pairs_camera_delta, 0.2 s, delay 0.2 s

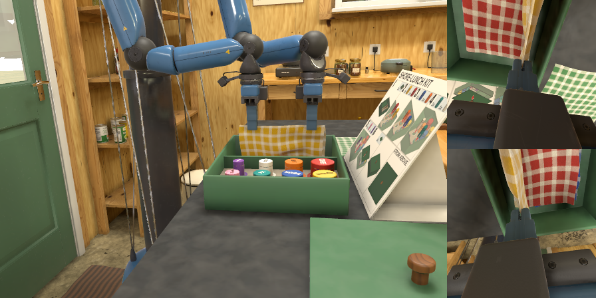R 86 -70 1112, 5 96 27, -20 27 -94, 2. L 253 -68 1077, 4 96 28, 20 -28 94, 2. Base. Camera 357, -5 -96 -27

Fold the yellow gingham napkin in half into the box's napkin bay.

R: position x=-6 y=+37 z=-30 rotation rx=-0.1 ry=+0.0 rz=+0.0 grip=+1 | L: position x=-6 y=+35 z=-30 rotation rx=-0.2 ry=+0.0 rz=+0.0 grip=+1 | base forward=+0 left=+0 turn_left=+0.0
